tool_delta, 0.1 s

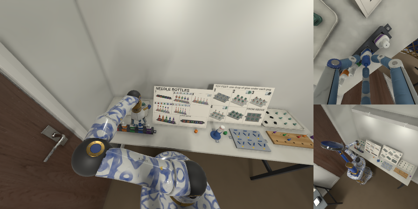R -120 628 408, 0 100 0, 13 0 -99, 31, tips 0 -23 147, 20 12 147, -20 12 147. Base. Camera 1507, 0 73 68, 100 0 0

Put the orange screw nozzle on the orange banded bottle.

R506503477500500494504t500498500i502502500m498501500 B500500500
